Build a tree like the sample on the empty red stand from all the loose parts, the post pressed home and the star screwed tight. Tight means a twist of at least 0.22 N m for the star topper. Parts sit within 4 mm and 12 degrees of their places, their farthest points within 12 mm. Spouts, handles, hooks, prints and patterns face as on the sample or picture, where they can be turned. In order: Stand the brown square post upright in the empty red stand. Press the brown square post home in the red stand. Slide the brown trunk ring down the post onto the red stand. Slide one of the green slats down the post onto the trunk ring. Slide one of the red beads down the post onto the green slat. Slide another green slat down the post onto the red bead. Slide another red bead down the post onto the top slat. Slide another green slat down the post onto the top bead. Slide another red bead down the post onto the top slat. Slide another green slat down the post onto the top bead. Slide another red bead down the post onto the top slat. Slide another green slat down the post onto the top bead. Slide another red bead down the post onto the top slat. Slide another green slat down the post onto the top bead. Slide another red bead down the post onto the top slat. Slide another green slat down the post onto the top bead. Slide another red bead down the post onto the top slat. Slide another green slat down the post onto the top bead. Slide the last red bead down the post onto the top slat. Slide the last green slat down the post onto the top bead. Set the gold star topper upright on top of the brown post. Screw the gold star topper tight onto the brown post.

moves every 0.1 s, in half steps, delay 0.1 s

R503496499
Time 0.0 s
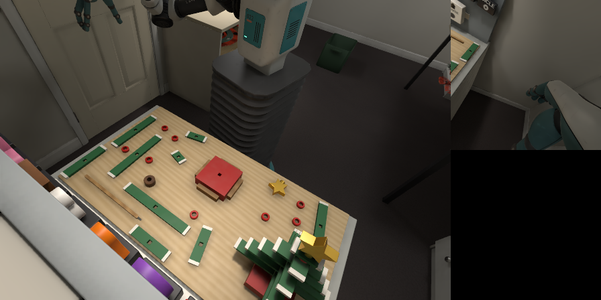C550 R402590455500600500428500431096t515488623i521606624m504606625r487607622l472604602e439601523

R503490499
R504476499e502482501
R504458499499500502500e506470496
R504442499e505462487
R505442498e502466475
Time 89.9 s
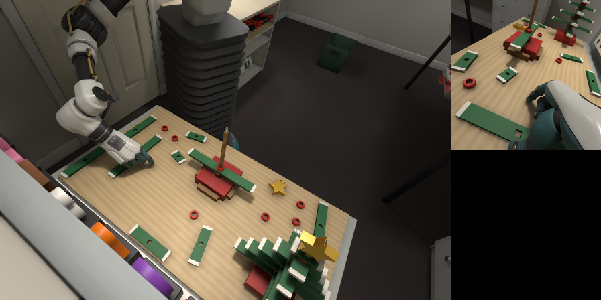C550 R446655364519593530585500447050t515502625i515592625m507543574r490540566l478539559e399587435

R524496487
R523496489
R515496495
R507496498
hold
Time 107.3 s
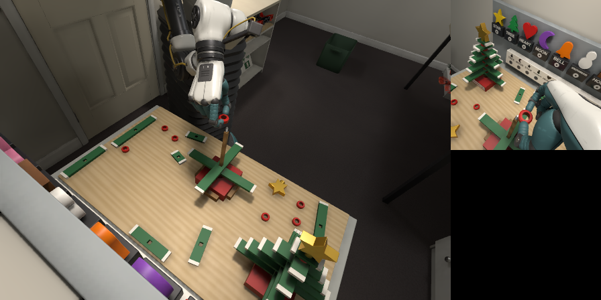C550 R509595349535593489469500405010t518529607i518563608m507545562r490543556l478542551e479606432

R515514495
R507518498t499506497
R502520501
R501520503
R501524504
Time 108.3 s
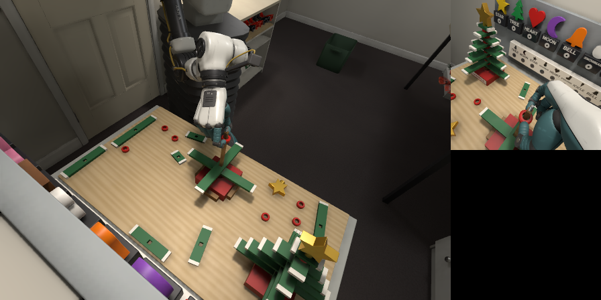C550 R510614348535593489469500405010t517529607i518563608m507545562r490543556l478542551e475613440

R501586504
R501586504
R501582503
R501560503
R501532504
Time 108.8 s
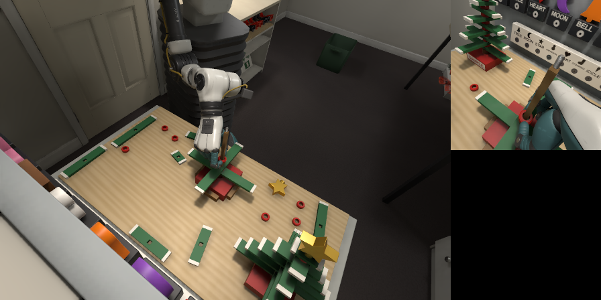C550 R510635348535593489469501405010t517529607i518563608m507545562r490543556l478542551e470618447

R501510504
hold
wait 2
Rt500503499i501495498
Rt499500500i500499500
Rt500498500i500502500
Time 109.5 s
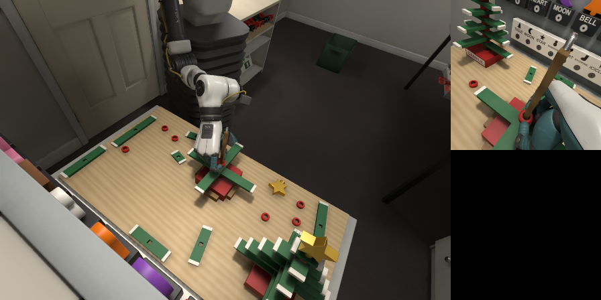C550 R510637348535593489468500405010t517529607i518564608m507545562r490543556l478542551e470618447

Rt500495500i500504500
Rt499489499i499511499m500499503r500499502l500499501
Rt500492500m500499507r501497503l500499504
Rt500496500i499506500m500498507r500499505l500499503
Ri499501500m500500506r500499504l501499505
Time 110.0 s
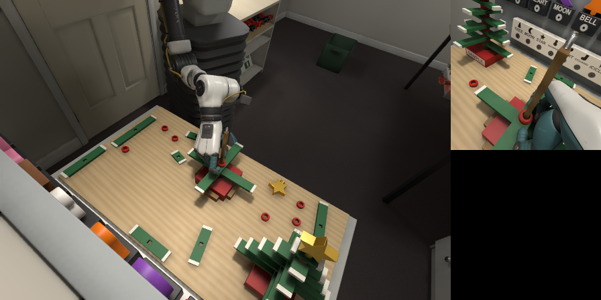C550 R510637348535593489468500405025t516519607i517575608m507543569r490541559l478540554e470618448

Ri500499500m500500505
R499494502r500500502l501499504
R492488505r500500502
R477478511r500500502
R457470514500504500500m499500501r500500502
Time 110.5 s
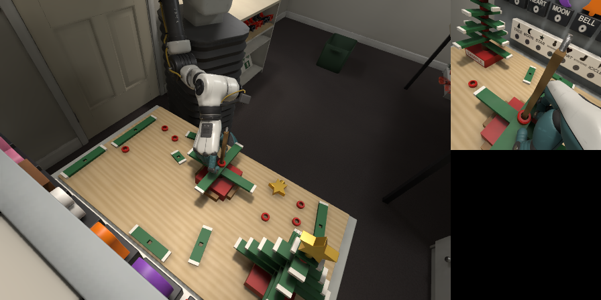C550 R509636349535593489468500405024t517519607i516574608m507543573r490541563l479539559e468619448

R437468516500510500500r500500502
R419476511500518500500r500500502
R405490504500528500500
R397502497500534500500
R392512493502536501500
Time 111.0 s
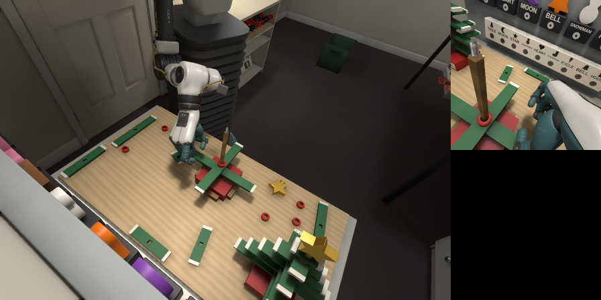C550 R487632350533593482451500413024t516520607i516574608m506543574r490541566l479539559e452620447

R393518491502536501500
R395520492501536503500
R395520492501534503500
R396520492501534503500
R394518494501534503500
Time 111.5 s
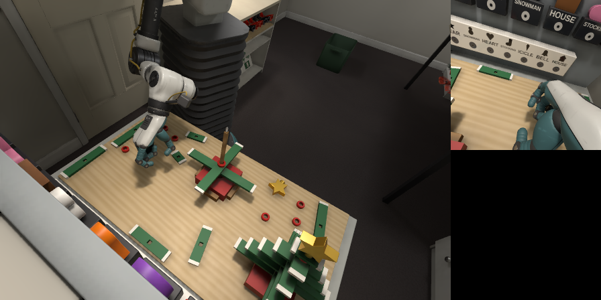C550 R460638346525593475427501432024t516520607i516574608m506543574r490541566l479539559e431616446

R396520494499534502500
R393520496499534502500
R395520496500534500500
R394518498502536501500
R394516498499536502500
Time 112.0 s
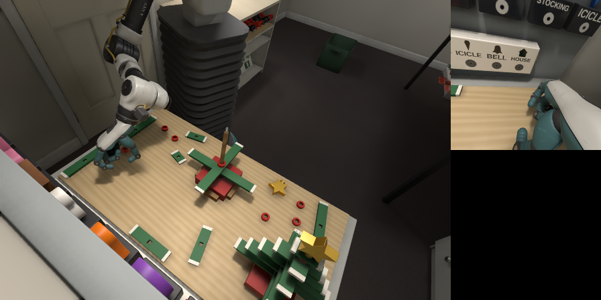C550 R432644344516594469410501457024t516520607i516574608m506543574r490541566l479539559e414607444

R396516501499534502500
R397516501499532502500
R412512502500528500500
R433506503500522500500
R461502503499514502500
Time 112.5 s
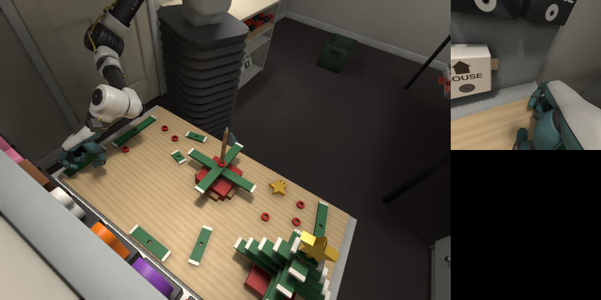C550 R408648344507594465402501481024t516520607i516574608m506543574r490541566l479539559e404599443

R482500502
R497498503500502500500
hold
hold
R502496501
B502503497
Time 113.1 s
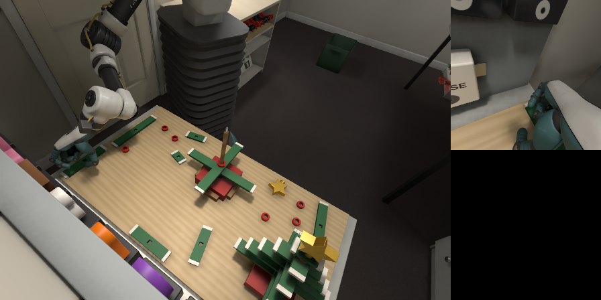C550 R405648344506594465401500484024t516520607i516574608m506543574r490541566l479539559e403598443

B507509491
B512517483
B516523476
B521529471
B525535466
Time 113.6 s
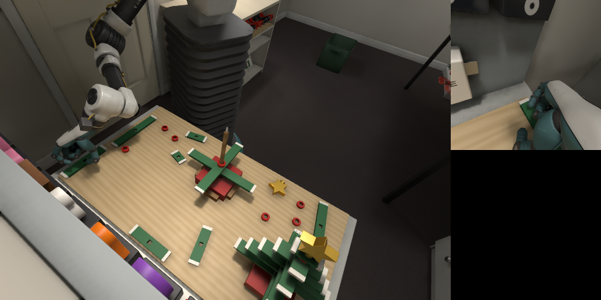C550 R406648349504594465400500490024t516520607i516574608m506543574r490541566l479539559e411598449

B529540460
B532544454
B536547450
B538550448
B540553445
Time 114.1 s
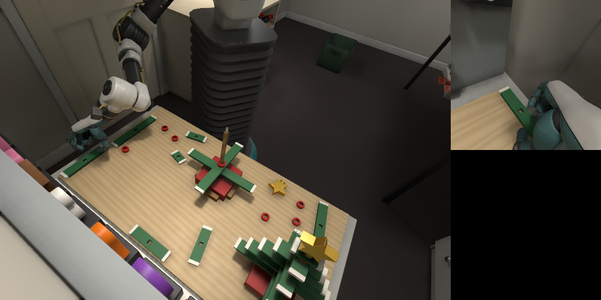C550 R409648363498593465400500507024t516520607i516574608m506543574r490541566l479539559e432598461

B541555443
B543556442
B543555442
B542555442
B541553444
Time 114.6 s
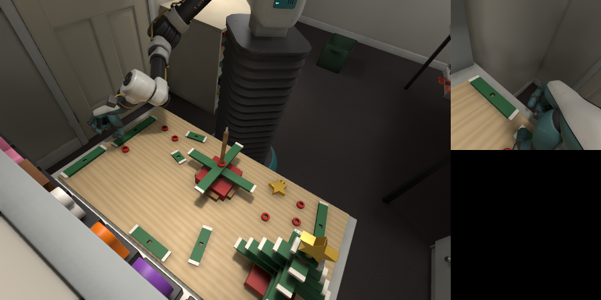C550 R417648380490593466404500528024t516520607i516574608m506543574r490541566l479539559e460598470

B540552446
B537549449
B533545453
B531541457
B527536463
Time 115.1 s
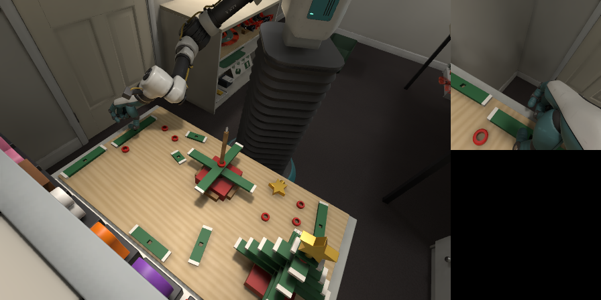C550 R426648393484594469412500547024t516520607i516574608m506543574r490541566l479539559e486598473

B522531468
B518525474
B513519481
B509513487
B504506494
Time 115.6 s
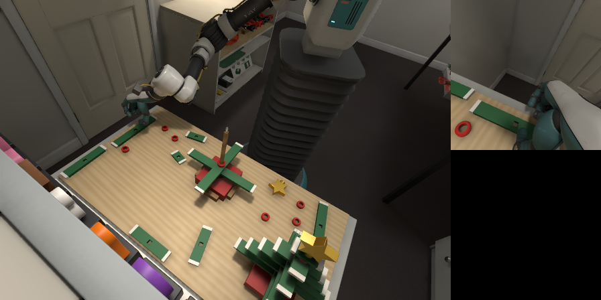C550 R432648399481594471417500555024t516520607i516574608m506543574r490541566l479539559e498598473

hold
hold
hold
hold
hold
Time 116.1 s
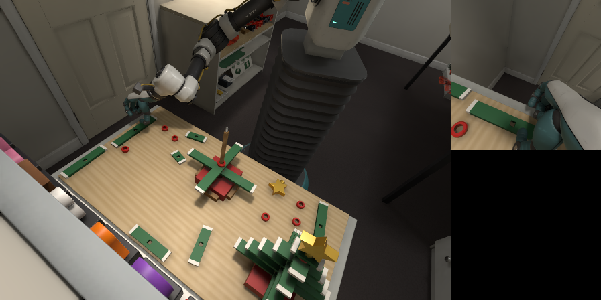C550 R432649400481594470417500556024t516520607i516574608m506543574r490541566l479539559e499598473

hold
hold
hold
R496510492
R493526485
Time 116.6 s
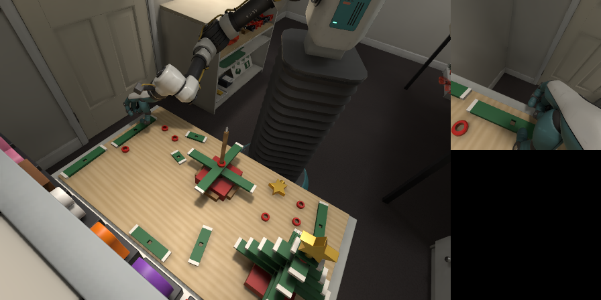C550 R433648399480594471417500556024t516520607i516574608m506543574r490541566l479539559e499599472

R494540481500498500500
R495544483
R497538490
R501526496
R502510501
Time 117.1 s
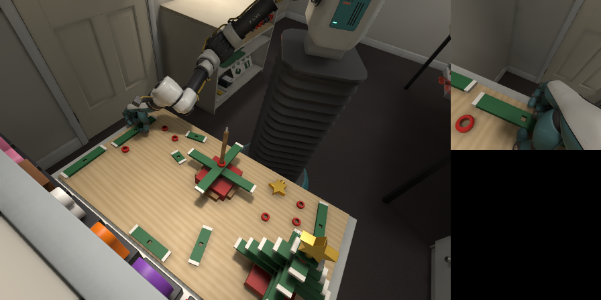C550 R431659396481594471417501555024t516520607i516574608m506543574r490541566l479539559e505606464

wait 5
R500496500
hold
R500496500
hold
hold
R502496501
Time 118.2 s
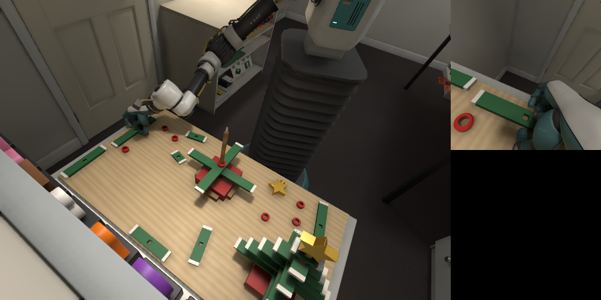C550 R431660396481594470417500555024t516520607i516574608m506543574r490541566l479539559e506606464

Rt500504500i500495500
hold
Ri501495500
Rt501503500i501495500
Rt501503500i501495500
Ri500495500
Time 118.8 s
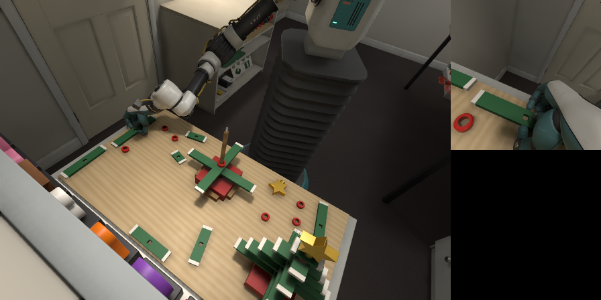C550 R431660396481594470417500555015t517525607i518566608m506543574r490541566l479539559e506606464

Rt500500499i499500500
Rt500503498i501496498m501500499r500500499
Rt500508497i501492496m501500497r500500497l500500497
Rt501510497i502489495l501500497
R502496501m500500497r500500497
Rt501511496i502487494m500500497r500500497l501501498
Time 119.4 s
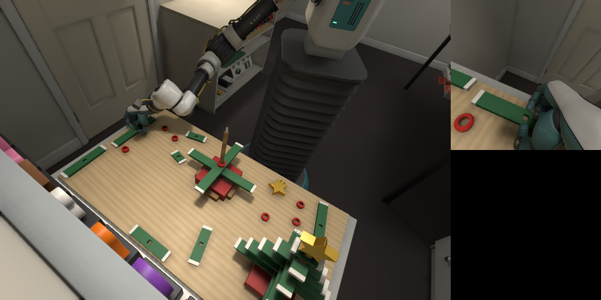C550 R431660396481594470417500555013t517526606i518565608m507543571r490540563l479539557e505606464

R502494501m500500497l501500498
R502480501m500500497r500500497l500500498
R505462498502498501500m500500497l500500498
R515440488503488499500t500512495m500500497r500501497l500500498
R528424474503476497500
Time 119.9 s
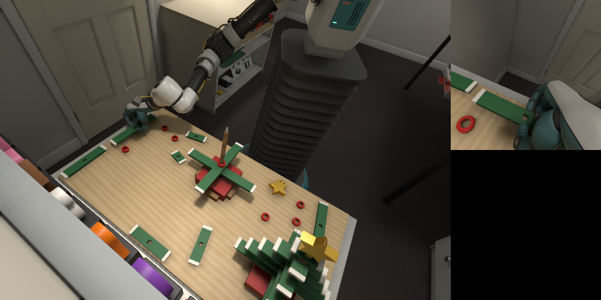C550 R432653395482594471415500553013t518526607i517565608m507543566r490541559l479540553e503603467

R546420461504466495500m500501498r500501498l500501498
R560420451504462495500
R570424449504460495500
R575424446502460494500t500512494m500501498r499501499l500501499
R577424447502460494500
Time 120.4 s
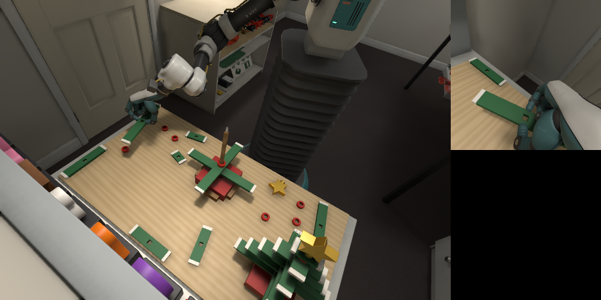C550 R447634384495595470403502523013t518526607i517565608m507545564r490542557l478541551e497596471

R578424449500460494500
R578424454500460494500
R579426456500462494500
R579426456499460496500
R577428458498460495500
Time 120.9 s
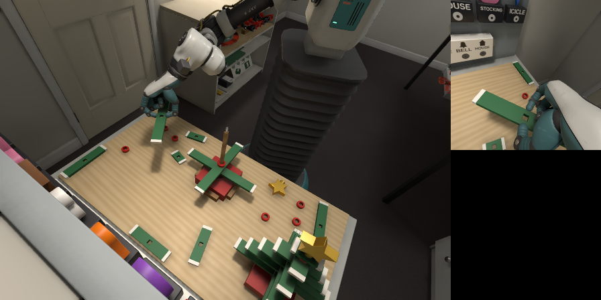C550 R467616372510595471401507488013t518526607i517565608m507545562r490542556l478541551e494594466

R574430459498460495500
R572430458496460494500
R569434457496460494500
R565438455495460496500
R564444451494460498500
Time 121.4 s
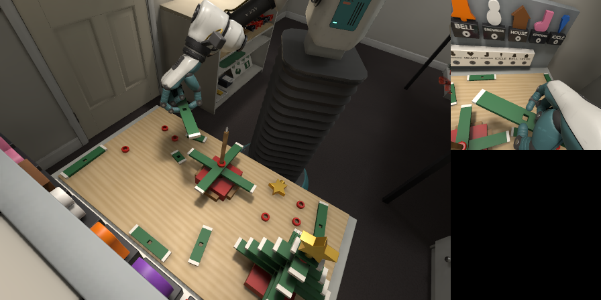C550 R485599362524594474412510454013t518526607i517565608m507545562r490542556l478541551e497595455

R563450450494460500500
R564460451494460500500
R569470455494460504500
R572488464494462506500
R573504475493464508500
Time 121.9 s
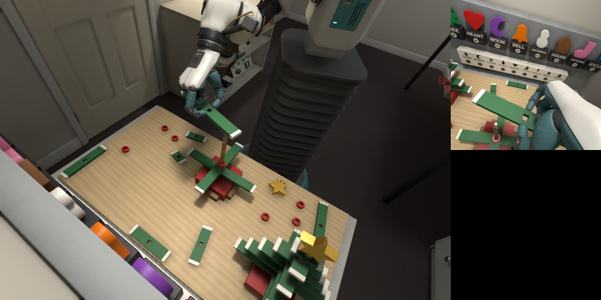C550 R502591350530593479433505426013t518526607i517565608m507545562r490542556l478541551e510602436

R560516488494472506500
R544520495496480505500
R523514500497490503500
R510504502
hold
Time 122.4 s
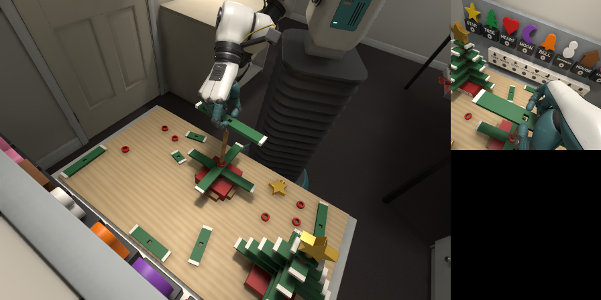C550 R511595349530593481445500417013t518526607i517565608m507545562r490542556l478541551e517607436

R502496501500500500500
hold
R501500498503498499500
R498508495508496495500
R494516494508496495500
R497520497
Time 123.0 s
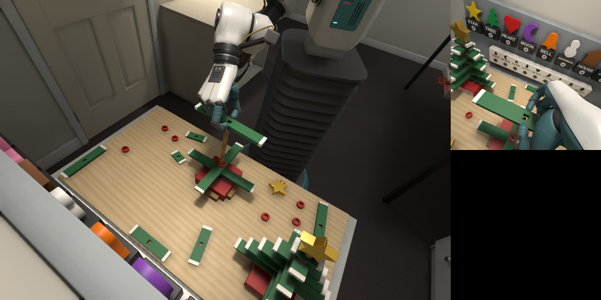C550 R511597348532593484446504416013t518526607i517565608m507545562r490542556l478541551e516606435

R502522501
R504522501
R504526501
R502538501
R502552501
